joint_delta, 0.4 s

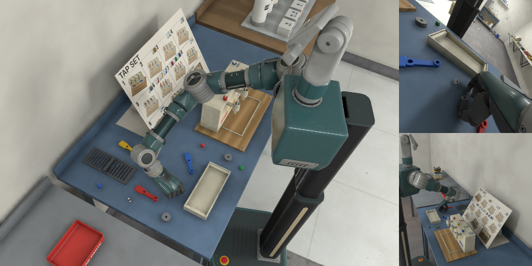R joints 60 11 -97 65 104 -78 -111, 412 49 802, 0 -1 -100, -94 33 0, 12, tips 17 28 106, 17 66 108, 6 43 74, -10 40 66, -21 39 60. Torso joints 799. Base. Camera 304 675 2042, 2 -60 -80, -99 -13 7

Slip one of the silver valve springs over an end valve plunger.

R496496500491498501494499t500501500i500498500m500500500r500500500l500499499 B500500500
